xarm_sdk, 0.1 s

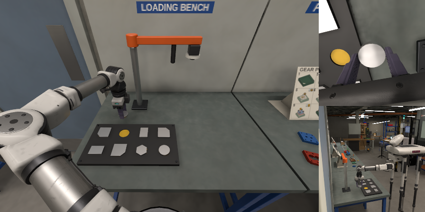R 773 196 934, -1 2 -100, 100 0 -1, 50. Base. Head 0 39. Camera 256 0 1400, 78 0 -63, 0 -100 0
arm.set_servo_cartesian([773.4, 196.2, 933.7, -179.6, -1.2, 89.8])
arm.set_gripper_position(384)
base.move(0.0, 0.0, 0.0)
head.move(0.0, 38.9)

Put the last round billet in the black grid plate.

arm.set_servo_cartesian([724.7, 182.1, 928.7, -178.6, -1.2, 89.8])
arm.set_gripper_position(313)
head.move(0.2, 38.8)
